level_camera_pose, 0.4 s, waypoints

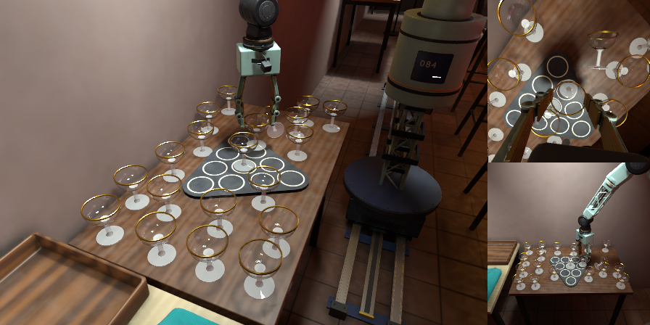R 44 513 992, 1 100 1, 99 -1 15, 87. Base. Camera 647, 0 57 82, 100 0 0
R511628498501600501599499515087 B500500500

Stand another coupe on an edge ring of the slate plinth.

R510633495500600500599500515078
